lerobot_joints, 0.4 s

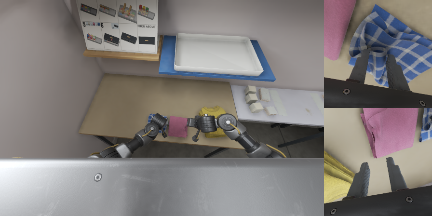R joints 10 29 -36 109 -56 -65 107, 422 -186 890, 38 14 -91, 10 98 19, 30. L joints 13 -3 -49 70 14 -66 44, 466 12 791, 34 -3 -94, -14 99 -8, 30. Torso joints 941. Base. Head 0 60. Camera 117 0 1620, 50 0 -87, 0 -100 0
{"right_j1.pos": 10.3, "right_j2.pos": 29.1, "right_j3.pos": -36.1, "right_j4.pos": 109.0, "right_j5.pos": -55.7, "right_j6.pos": -65.0, "right_j7.pos": 107.3, "right_grip.pos": 27, "left_j1.pos": 12.9, "left_j2.pos": -2.6, "left_j3.pos": -48.5, "left_j4.pos": 70.2, "left_j5.pos": 14.3, "left_j6.pos": -65.6, "left_j7.pos": 44.2, "left_grip.pos": 27, "t1.pos": 941.4, "forward.pos": 0.0, "left.pos": 0.0, "turn_left.pos": 0.0, "pan.pos": 0.1, "tilt.pos": 60.0}

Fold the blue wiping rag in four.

{"right_j1.pos": 10.3, "right_j2.pos": 29.1, "right_j3.pos": -36.1, "right_j4.pos": 109.0, "right_j5.pos": -55.7, "right_j6.pos": -65.0, "right_j7.pos": 107.3, "right_grip.pos": 27, "left_j1.pos": 12.7, "left_j2.pos": -2.8, "left_j3.pos": -47.8, "left_j4.pos": 69.7, "left_j5.pos": 13.7, "left_j6.pos": -64.8, "left_j7.pos": 44.2, "left_grip.pos": 22, "t1.pos": 941.4, "forward.pos": 0.1, "left.pos": 0.0, "turn_left.pos": 0.0, "pan.pos": 0.1, "tilt.pos": 60.0}
